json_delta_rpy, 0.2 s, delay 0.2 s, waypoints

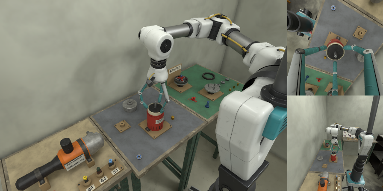R 404 29 133, 1 3 -100, 100 -4 1, 69, tips 0 -40 199, 34 20 199, -37 21 200. Camera -57 424 662, 64 -46 -61, -60 -80 -2

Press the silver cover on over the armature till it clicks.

{"arm": {"position": {"x": 25.0, "y": 3.1, "z": 49.6}, "grip": 0.33, "thumb": {"thumb_x": 0.0, "thumb_y": 8.0, "thumb_z": 0.0}, "index": {"index_x": -4.0, "index_y": -3.0, "index_z": 0.0}, "middle": {"middle_x": 7.9, "middle_y": -4.5, "middle_z": -0.2}}}
